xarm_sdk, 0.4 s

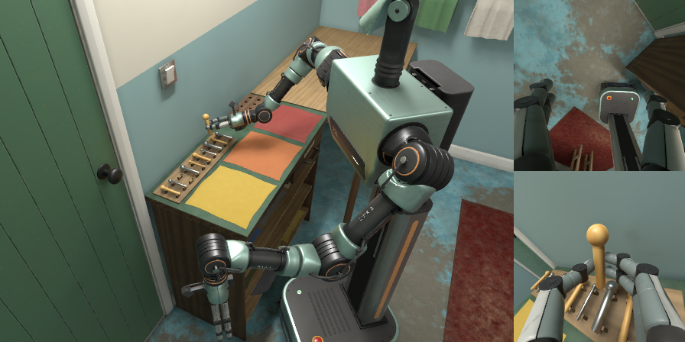R 443 -582 911, 97 -12 -21, -19 -91 -37, 10, tips 0 -13 145, 12 13 146, -12 13 146. L 545 237 894, 0 0 -100, 0 -100 0, 126, tips 0 75 145, 12 -74 147, -12 -74 147. Base. Camera 581 764 1828, -19 -73 -66, -97 24 1
right.set_servo_cartesian([442.6, -581.5, 911.3, -119.5, -64.8, -69.8])
right.set_gripper_position(65)
right.move_thumb(0.0, -13.4, 144.9)
right.move_index(11.5, 13.4, 146.4)
right.move_middle(-11.5, 13.4, 146.3)
left.set_servo_cartesian([544.8, 236.5, 894.1, -179.9, 0.0, 0.0])
left.set_gripper_position(850)
left.move_thumb(0.0, 75.2, 145.4)
left.move_index(11.5, -74.1, 146.5)
left.move_middle(-11.5, -74.1, 146.5)
base.move(0.0, 0.0, 0.0)

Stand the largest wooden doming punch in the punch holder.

right.set_servo_cartesian([379.5, -667.7, 912.6, -111.4, -73.3, -92.0])
right.set_gripper_position(0)
right.move_thumb(0.0, 6.4, 135.5)
right.move_index(11.5, -2.1, 139.8)
right.move_middle(-11.5, -2.1, 139.8)
left.set_servo_cartesian([545.0, 236.7, 894.2, -179.9, -0.1, 0.0])
base.move(0.0, 0.1, 0.0)
